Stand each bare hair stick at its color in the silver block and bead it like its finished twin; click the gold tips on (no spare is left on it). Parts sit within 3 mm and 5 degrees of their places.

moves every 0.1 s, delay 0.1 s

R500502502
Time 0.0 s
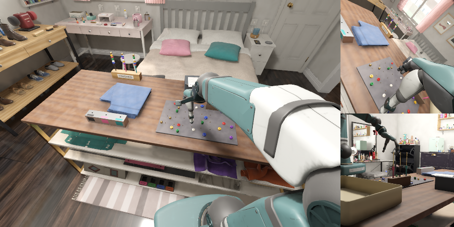C546 R520612364499600500486500599096t515488623i521606624m504606625e540532259 E492547

R500499502
R500495502e503498479
R500490501e503492479
R500485501e503486480
R500481502e503483479
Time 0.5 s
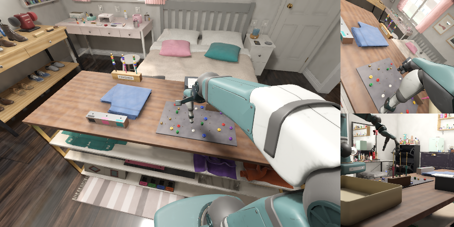C546 R520612364499600500486500599096t515488623i521606624m504606625e540532259 E492547

R500476502e503482478
R500475501e504483477
R500478501e503483478
R500481502e503483479
R500481502e503483479
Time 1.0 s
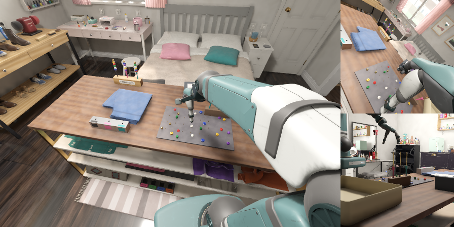C546 R519610364499600500486500599096t515488623i521606624m504606625e540532258 E492547

R500480502e503483478
R500479502e503483478
R500481502e503483478
R500481502e503483478
R500480501e503483478
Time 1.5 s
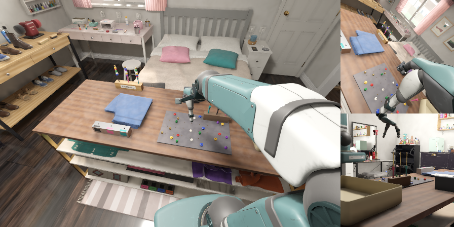C546 R519610365499600500486500599096t515488623i521606624m504606625e540533259 E492547

R501480501e503483478
R500481502e503483478
R500481502e503483478
R500480502e503483477
R500480502e504483477
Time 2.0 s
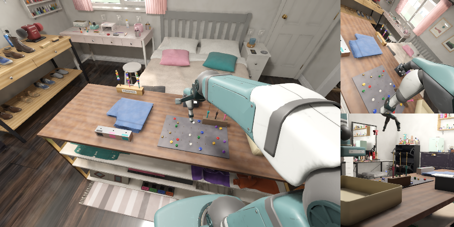C546 R519610365499600500486500599096t515488623i521606624m504606625e540532259 E492547

R500480502e504483477
R500481502e504483477
R500485502e503483478
R500490502e503487479
Re503495478
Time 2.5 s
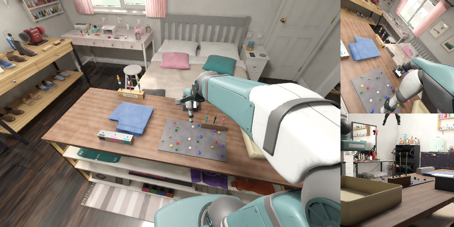C546 R519612365499600500486500599096t515488623i521606624m504606625e540533260 E492547

hold
hold
hold
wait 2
B503500506
B509500519
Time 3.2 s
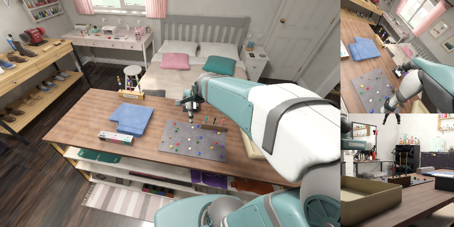C546 R519612365499600500486500599096t515488623i521606624m504606625e540532261 E492547

B514500529
B513500526
B507500513
hold
R501499499
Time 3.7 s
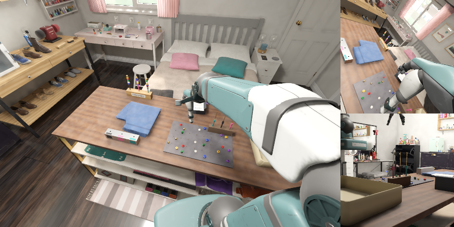C546 R520612365499600500486500599096t515488623i521606624m504606625e540532260 E492547

hold
hold
hold
hold
R500502502 B500500500
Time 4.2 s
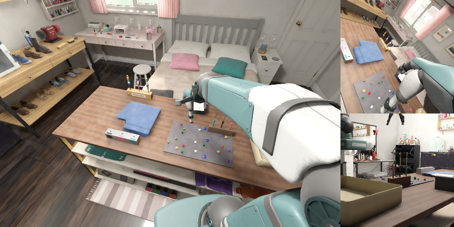C546 R520612365499600500486500599096t515488623i521606624m504606625e540532260 E492547

hold
Ri501500500m501500500
Ri502500500m502500500
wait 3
Ri501500500
hold
R503502503500501500500t500506501i501491501m500493500
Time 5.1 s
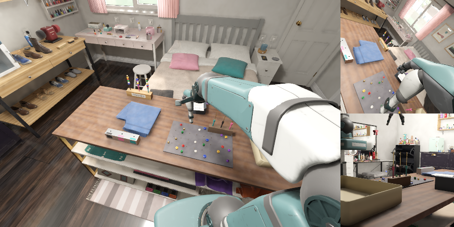C546 R520612365499600500486500599096t515488623i524605624m506606625e540532260 E492547

R511507507500503500500t500511501i500485501m500488500
R521513513500506500500t500513501i500486501m500488500
R531519518500509500500t500513500i500489500m500488500
R538522521500511499500t500512500i500489500m500488500
R541523522500511499500t500512500i500489500m500488500
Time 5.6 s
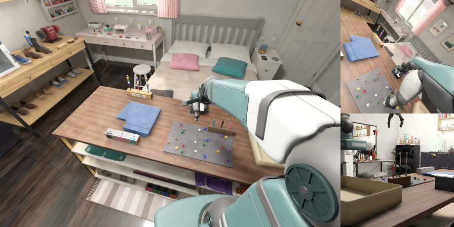C546 R532620371499600500498500600068t515505624i524586626m506589625e538531268 E492547

R542523523500511499500t500506500i500496500m501489500
R542523523500510499500t500504500i500496500m501495500
R541523523500510499500t500503500m500496500
R541523522501510499500t500504500i500497500
R541523522501509499500t500501500i500499500
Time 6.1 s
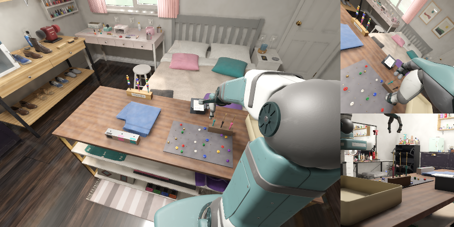C546 R553631381499600499515501599051t515513624i524579626m506579625e540532282 E492547

R540523523500509499500t501512499i499493499m500493499
R540524524500509499500t500502500i500498500m500499500
R539524524500508499500i500501500m500501500
R538523523500507498500t499496500
R538523523500507498500i500502500
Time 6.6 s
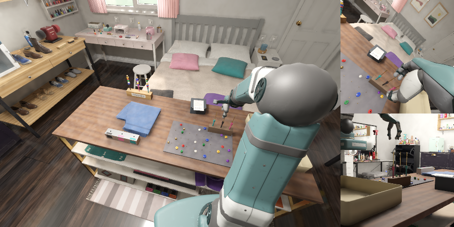C546 R578644393500600499531501595046t515517624i524577625m506578625e549539304 E492547

R538523524501507499500
R535522524501507499500
R530520521500506499500
R522516517500504499500
R514511513500503499500
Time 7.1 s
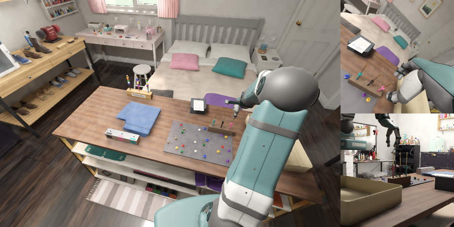C546 R596654401500600499541501591047t515516624i524578625m506578625e558547316 E492547

R506506510
R500504508500501499500
R497503506
hold
hold
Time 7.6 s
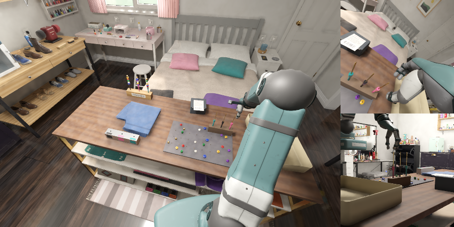C546 R601656403500600500542500591047t515516624i524578625m506578625e562550319 E492547

R493501505
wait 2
R492502506
R491502508
R490502508
R490502508
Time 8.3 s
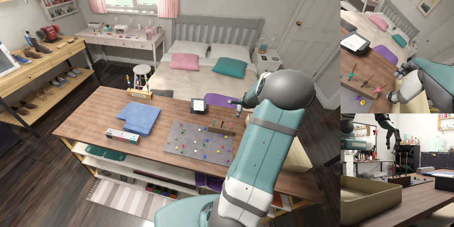C546 R600656404500600500542500591047t515516624i524578625m506578625e561550320 E492547

hold
hold
R494503505t500501500i500499500m500499500
R494511506t500505500i500495500m500495500
R493521507500500499500
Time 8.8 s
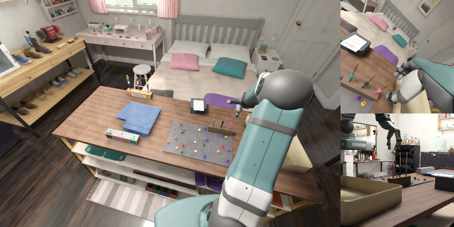C546 R600657405500600500542500591046t515516624i524577625m506578625e561551320 E492547

R493530508t500505500i500495500m500495500
R494537507t500504500i500495500m500495500
R494539506t500503500i500495500m500495500
R494536506t500503500i500495500m500495500
R494529505t500504500i500495500m500495500
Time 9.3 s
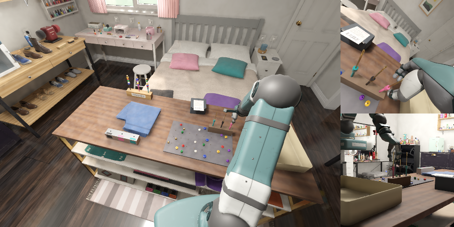C546 R600676406500600500541500591031t515523624i524569625m506569625e565560329 E492547

R494522504i500495500m500495500
R494512504t500504500i500495500m500495500
Rt500504500i500495500m500495500
Rt500504500i500494500m500495500
R493502505t500504500i500494500m500495500
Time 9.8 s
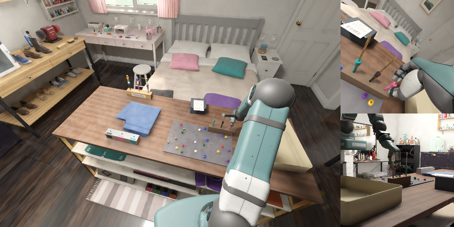C546 R600681406500600500541500591018t515528624i524561626m506561625e566563331 E492547

Rt500504500i500494500m500495500
Rt500504500i500494500m500495500
Rt500504500i500494500m500495500
Rt500505500i500494500m500495500
Rt500501500i500497500m500497500
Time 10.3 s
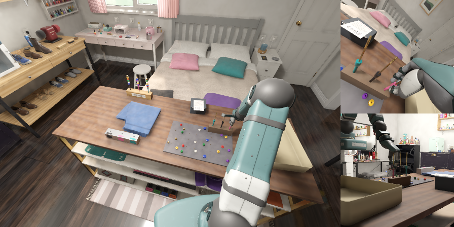C546 R599681406500600500541500591006t516533625i524553626m506555626e566564332 E492547

Rt500504499i499498499m500498499
Rt500508497i499497498m500497497
Rt501512496i499496497m500496497
hold
Ri499494498m500494498
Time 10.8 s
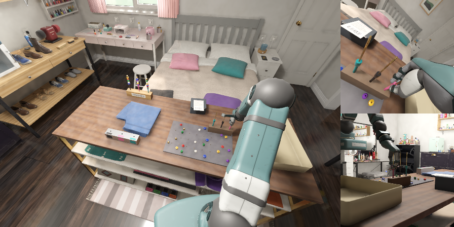C546 R599681406500600500541500591004t516534624i524552625m506555625e566564331 E492547

R494494505
R494480505
R493465504
R492455504
R484452504499499500500
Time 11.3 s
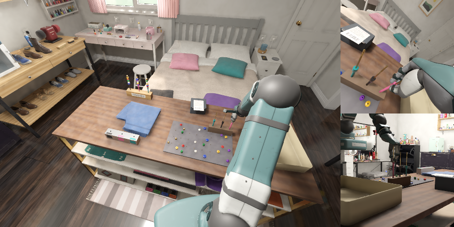C546 R599668406500600501541499591003t516534624i525551625m507555626e563556325 E492547

R471455504499496500500
R457466503499494499500
R447479502500492499500
R441489502500491499500
R439495502500490500500
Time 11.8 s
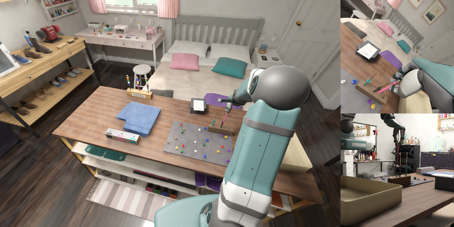C546 R582651405501600501531499595003t516534624i525551625m507555626e555546317 E492547

R438498502499490500500
R437500502499489500500i498496498m499493496
R437502501500489500500
R438505500500489500500
R439506500500489500500
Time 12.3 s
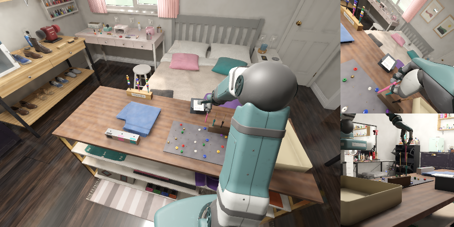C546 R553650404501600501511499599003t516534624i524551625m507554625e544543313 E492547

R439507500500489500500
R439508500500488500500
R440508500501488500500
R441508499501489501500
R442508499500489501500
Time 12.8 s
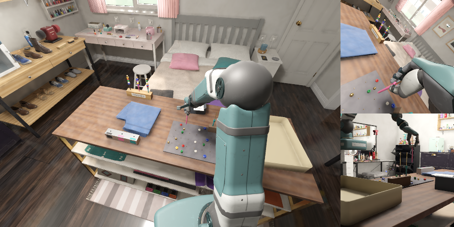C546 R519654402501600502487498599003t516534624i524551625m507554625e533543315 E492547

R442508499500488500500
R443508499500488500500
R444508499500489501500
R444508499500489501500
R445508499500489501500
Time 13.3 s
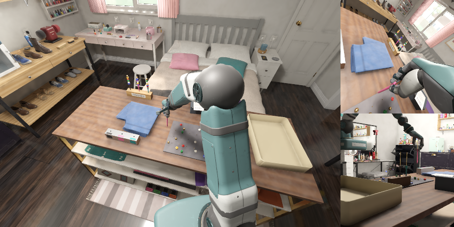C546 R489658401501600502467498594003t516534624i524551625m507554625e522547318 E492547

R445508499501489501500
R446508500501490501500
R446508500500490501500
R447508500500490501500
R447508500500491501500
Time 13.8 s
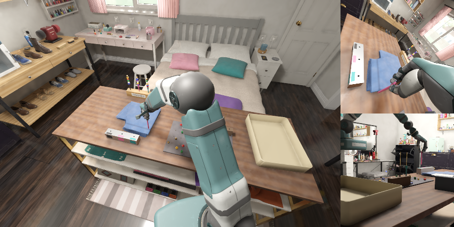C546 R459661399500600503449497586003t516534624i524551625m507554625e509554322 E492547

R447508500500491501500
R448507501500491501500
R449507502500491501500
R451508502500492501500
R459507502500493501500
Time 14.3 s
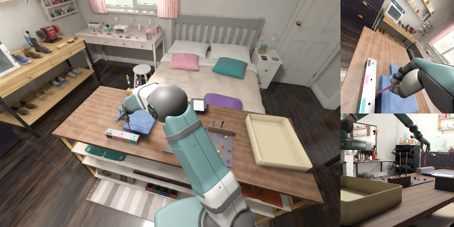C546 R430665397500600503437497577003t516534624i524551625m507554625e495565324 E492547

R471505503500495501500
R482504504500497502500
R491503505500498502500
R497502506
Ri499496499
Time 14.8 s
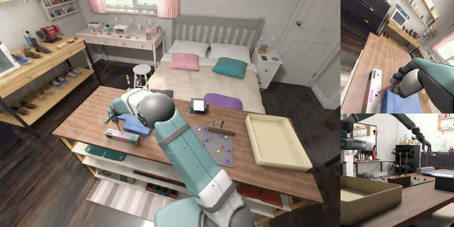C546 R418666397499600504433496574003t516534624i524551625m507554625e490570325 E492547

hold
hold
hold
hold
R506501507
R508501507
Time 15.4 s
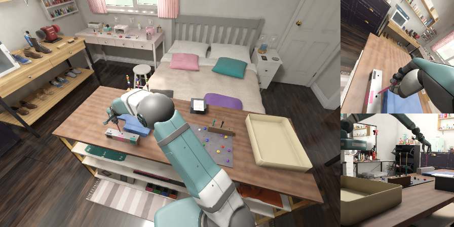C546 R418666396498600504433496574003t516534624i524551625m507554625e490570324 E492547

R509502507
R509502507500499500500
R508501507
hold
hold
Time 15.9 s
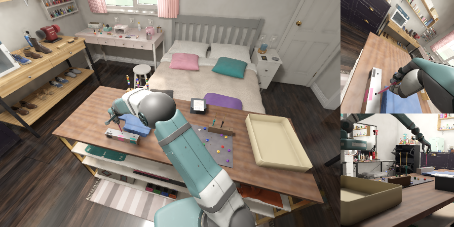C546 R420666397499600505433496574003t516534624i524551625m507554625e491569324 E492547

hold
R504502506499500500500
R504503507499501501500
R504505507499501501500
R504505507498501501500
R503505507
R503506507499501501500
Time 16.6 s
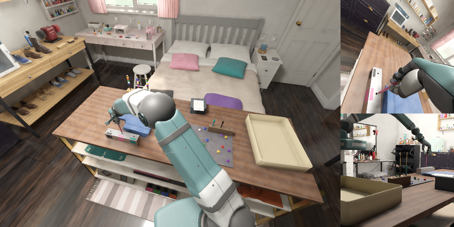C546 R420667397498600503434496575003t516534624i524551625m507554625e491570325 E492547

R504507507
R504507507
R504507507
R504507507
R504507507
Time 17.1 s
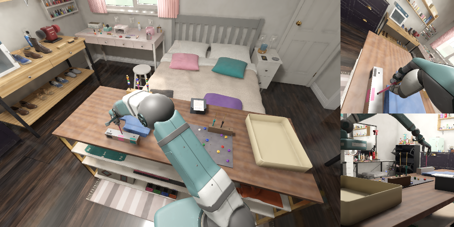C546 R420670397498600503435496576003t516534624i524551625m507554625e490572326 E492547

R504507506
R504506506
hold
hold
hold
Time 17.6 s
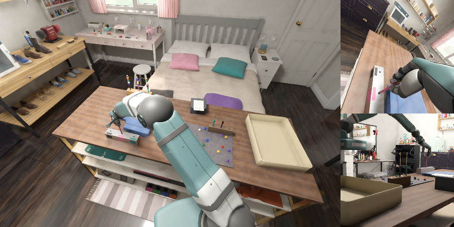C546 R420672397498600503435496576003t516534624i524551625m507554625e490573326 E492547

R505509506
R505516506
R504518507
R503517507
R504518506
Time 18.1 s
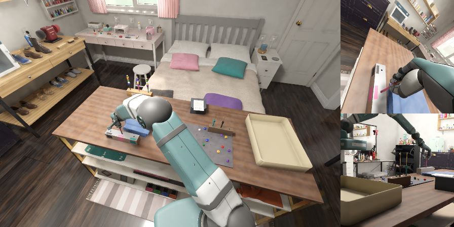C546 R420679397498600503435496576003t516534624i524551625m507554625e488577328 E492547

R504516506
R504510506
R504504506
hold
hold
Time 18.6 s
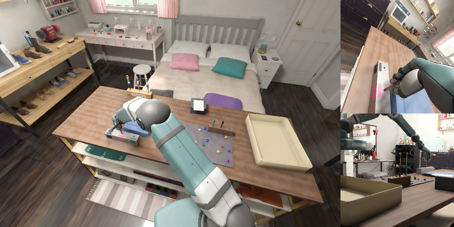C546 R420683397498600503435496576003t516534624i524551625m507554625e488579329 E492547

R504500506t501508498i499498499m499495498
R504496506t500503499i500499499m500498499
R504485506t500499500i500501500m500501500
R504472506t500497500i500503500m500503500
R504460506t500495500i500505500m500505500
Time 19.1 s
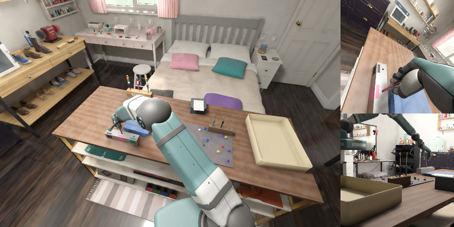C546 R420676397498600503435496576007t516532624i524553625m507556625e489575327 E492547

R505451507499500501500t500483500i501523500m500520499
R512450508499501501500t499481500i500525500m500522500
R522456508499502500500t499488500i499520500m500517500
R538475510499504500500i499508499
R552492511499506500500
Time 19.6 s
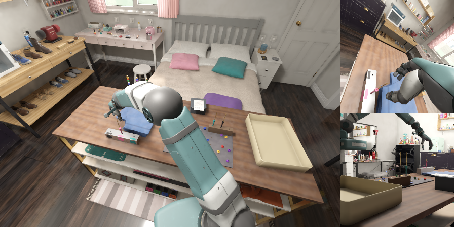C546 R428653398497600503438496579047t515515624i524578625m507578625e498561321 E492547

R559502512499507500500
R560503512499508500500
R561503512499508500500
R560503512499509500500
R561503512499509500500
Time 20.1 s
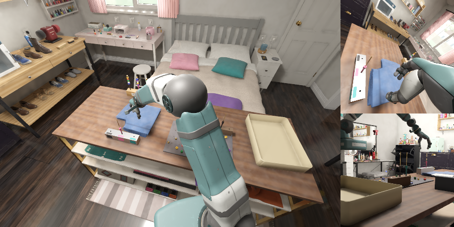C546 R457653401498600503452496587047t515516624i524578625m507578625e510552319 E492547

R561503511499509499500
R560503510499509499500
R560503510499510499500
R560503510499510500500
R559503510500510500500
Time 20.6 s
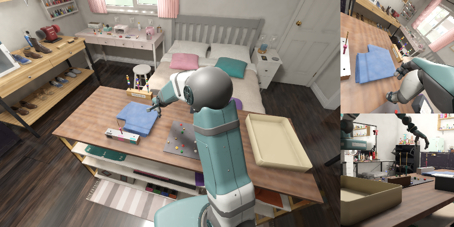C546 R488654404499600502468498595047t515516624i524578625m507578625e522548319 E492547

R559503510500510499500
R559503509499510499500
R558503509499511499500
R558503509499511500500
R558503508500511500500
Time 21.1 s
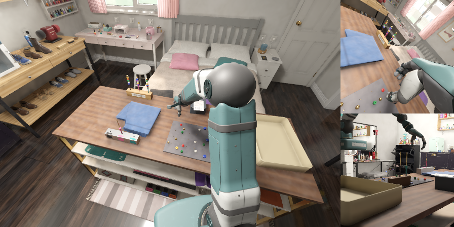C546 R518655408500600501488499599047t515516624i524578625m507578625e532546319 E492547

R557503508500511499500
R557503508499511499500
R556503508499511499500
R555503508500511499500
R555503508500511499500
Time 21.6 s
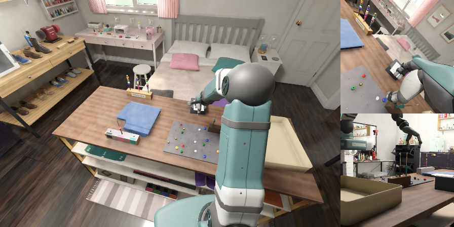C546 R548656411500600501509499600047t515516624i524578625m507578625e543547321 E492547

R552503507499510499500
R548502507499510499500
R538502506500508499500
R526502505500506499500
R514502505
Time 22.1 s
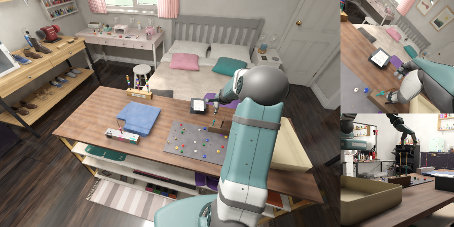C546 R571657413500600500523500597047t515516624i524578625m507578625e550550323 E492547

R506502504500502499500
R501502503
hold
hold
hold
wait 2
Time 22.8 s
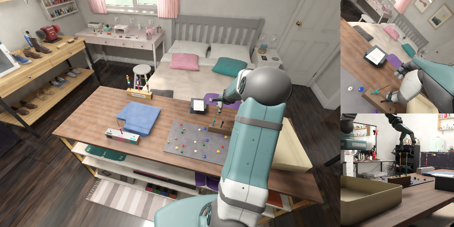C546 R575657413501600500525500597047t515516624i524578625m507578625e552551323 E492547

R493501503
R491501502
R491501502
R491502502500500500500
hold
hold
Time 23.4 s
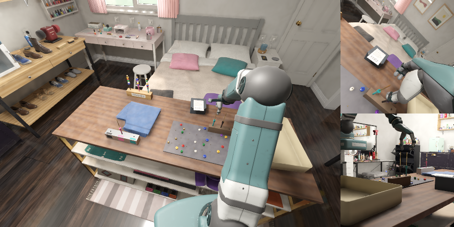C546 R573657412500600500525500597047t515516624i524578625m507578625e552550323 E492547

hold
R495515505t500505500i500495500m500495500
R495531505
R495544506t500505500m500495500
R495549505t500504500i500496500m500495500
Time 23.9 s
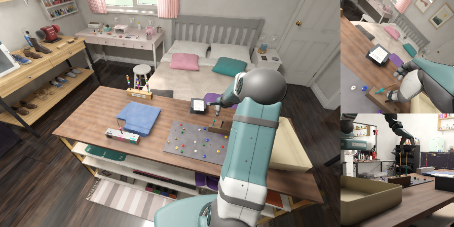C546 R573665413500600500525500597040t515519624i524574625m507574625e553553326 E492547

R495543503t500504500i500496500m500495500
R495532503m500495500
R496518503t500504500i500497500m500495500
Rt500504500i500497501m500495500
Rt500504500i500497501m500495500
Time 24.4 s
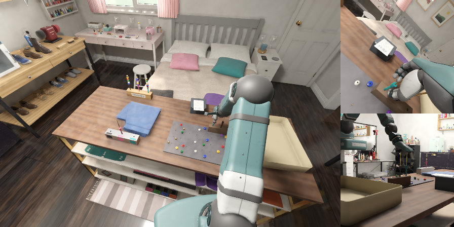C546 R573682413500600500525500597027t515525624i524569625m507566625e555563335 E492547

Rt500504500i500496500m500495500
Rt500504500i500494500m500495500
Rt500504500i500494500m500495500
Rt500504500i500495500m500495500
Rt500504500i500494500m500495500
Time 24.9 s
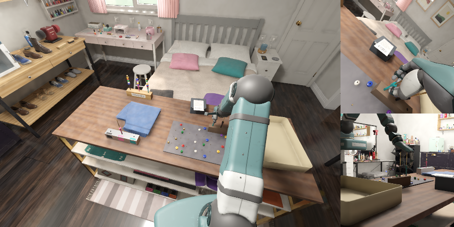C546 R573681413500600500525500597016t515530624i524562626m507559625e555563335 E492547

Rt500504500i500494500m500495500
Rt500504500i500494500m500495500
Rt499500500i500494500m500497500
Rt499501499
R495502503t500506498i499498498m500497498
